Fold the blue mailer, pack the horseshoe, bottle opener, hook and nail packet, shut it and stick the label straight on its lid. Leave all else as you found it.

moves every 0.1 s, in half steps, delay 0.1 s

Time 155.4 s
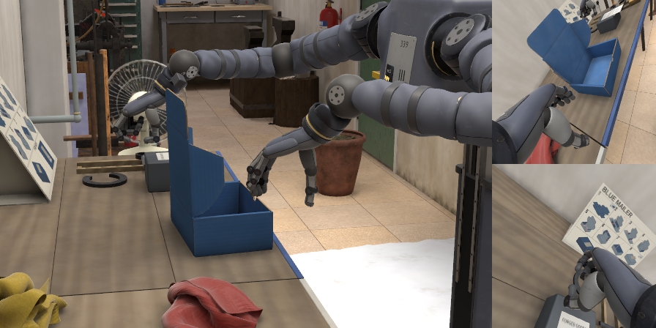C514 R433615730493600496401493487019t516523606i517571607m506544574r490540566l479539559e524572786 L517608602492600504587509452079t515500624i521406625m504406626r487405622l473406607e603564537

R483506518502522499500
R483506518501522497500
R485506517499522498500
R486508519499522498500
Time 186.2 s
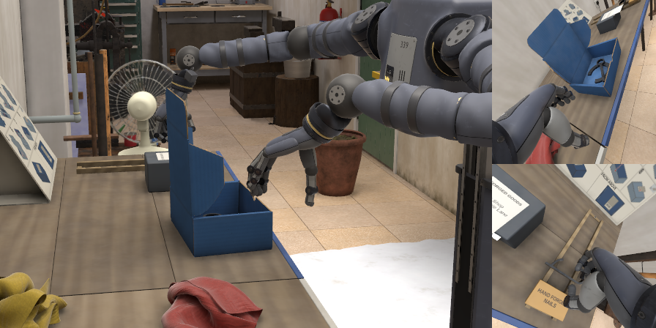C514 R453628798532595506407532482018t517524606i517570607m507543574r490540566l478539559e538561799 L517608602492600504587509452079t515500624i521406625m504406626r487405622l473406607e603564537

R503554501
R503550501
R502538499
R500528500
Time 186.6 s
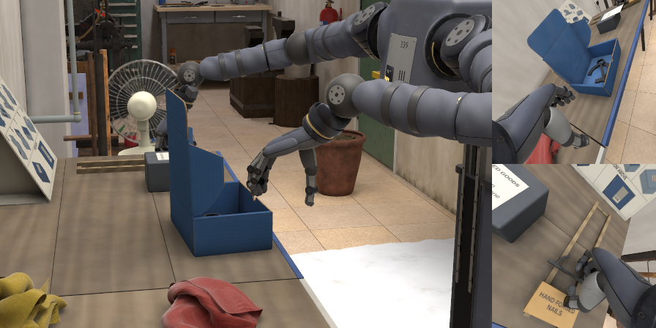C514 R453638798532595506407532482018t517524606i517570607m507543574r490540566l478539559e537565798 L517607602492600504587509452079t515500624i521406625m504406626r487405622l473406607e603564537

R500520500
R500510500
hold
Rt500500501
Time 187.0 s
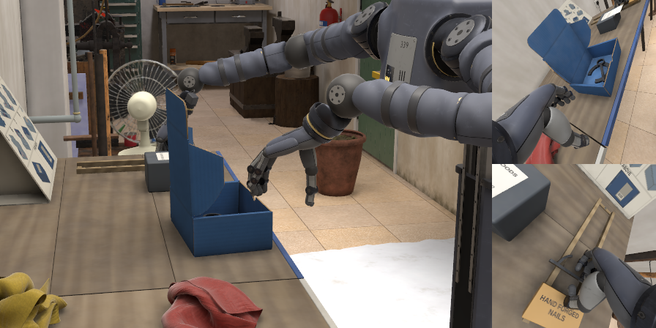C514 R453641798532595506407532482018t517524606i517570607m507543574r490540566l478539559e536566797 L517607602492600504587509452079t515500624i521406625m504406626r487405622l473406607e603564537

hold
Rt501504500i500496500
Rt501505500
Ri501495500
Ri500495500
Rt500502500i500495500
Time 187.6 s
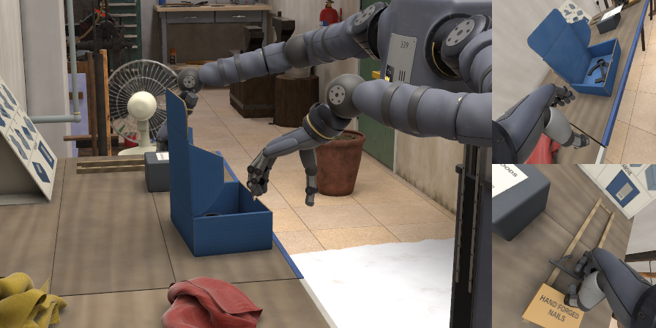C514 R453641798532595506407532482012t517527606i517566607m507543574r490540566l478539559e536566797 L517607602492600504587509452079t515500624i521406625m504406626r487405622l473406607e603564537

Rt500502500i500495500
Rt500503500i500495500
Rt500503500i500495500
Rt500504500i500495500
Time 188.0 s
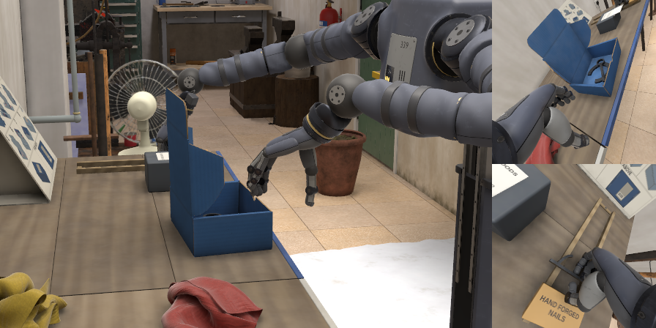C514 R453642798532595506407532482007t517530606i518560608m507543574r490540566l478539559e536566797 L517607602492600504587509452079t515500624i521406625m504406626r487405622l473406607e603564537

Rt500504500i500501500
Rt500504500i500501500
Rt500504500
Rt500503500
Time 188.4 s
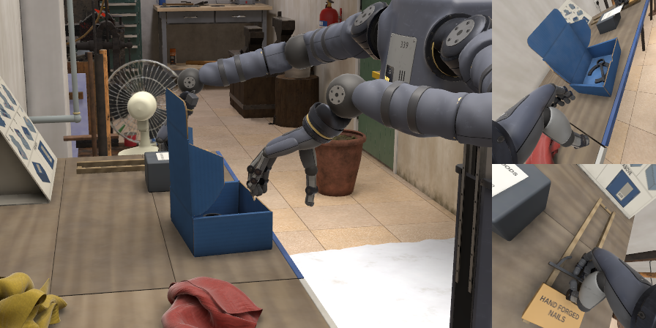C514 R453642798532595506407532482002t517534607i518559608m507543574r490540566l478539559e536566797 L517607602492600504587509452079t515500624i521406625m504406626r487405622l473406607e603564537

R500500500t500503500
Rt500503500
hold
Rt500498500
Rt501506495i501491495m500500499r500500499l501500499
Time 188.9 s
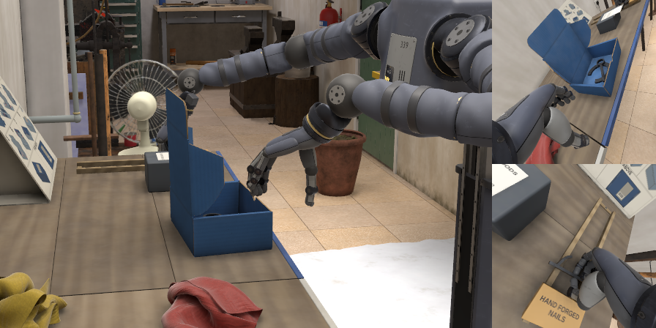C514 R453642798532595506407532482000t517538607i518559608m507543574r490540566l478539559e536567797 L517607602492600504587509452079t515500624i521406625m504406626r487405622l473406607e603564537

Rt503518487i504481488m500500497r500500497l501501498
Rt504526479i506475480l501500497
Rt505525480i506477482m500500497r500500497l501500497
Rt504525481m500500497r500500497l501500498
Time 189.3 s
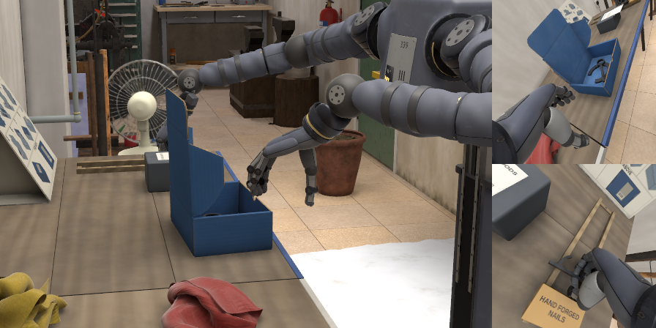C514 R453642798531595506407532482000t518540604i519554606m507543571r490540564l479539557e536567797 L517607602492600504587509452079t515500624i521406625m504406626r487405622l473406607e603564537

Rm500500497r500500497l501500498
Rm500500497r500500497l500500498
Rt505524481m500500497l500500498
Rm500500497r500501497l500500498
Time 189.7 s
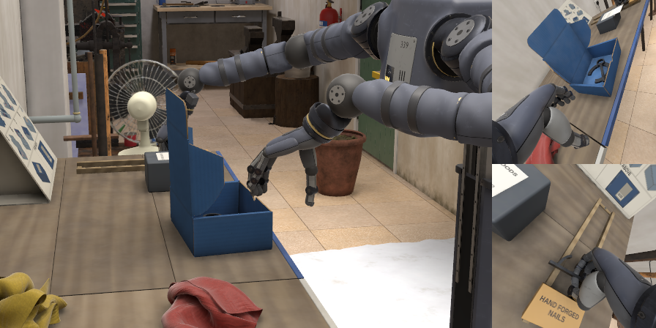C514 R453642798531595506407532482000t517541604i519554605m507544568r490540560l479539555e536566797 L517607602492600504587509452079t515500624i521406625m504406626r487405622l473406607e603564537

R500492500
R500478500m500501498r500501498l500501498
R500452500500498500500
R503428498499496503500t504523483m500501498r499501499
